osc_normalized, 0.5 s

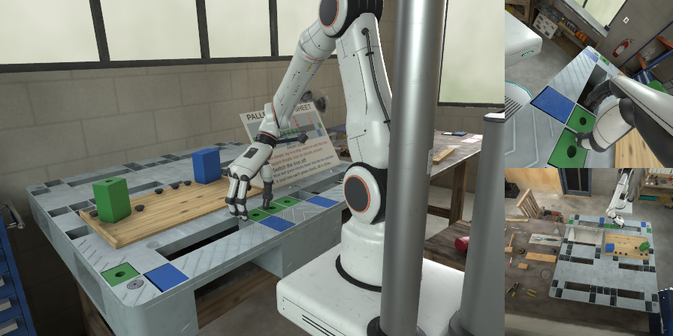R 458 -7 1001, 1 0 -100, -1 100 0, 72, tips 21 19 177, 34 113 178, 9 113 178, -14 58 87, -31 56 78. Base. Camera -249 589 1396, 73 -62 -28, -66 -75 -6

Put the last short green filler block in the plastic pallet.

[0.272, 0.295, 0.331, -0.002, 0.001, -0.216, -0.26, -0.001, -0.045, 0.000, 0.000, 0.042, 0.000, 0.000, 0.043, 0.000, 0.001, -0.001, 0.033, 0.002, -0.006, 0.036, 0.000, 0.000, 0.000]
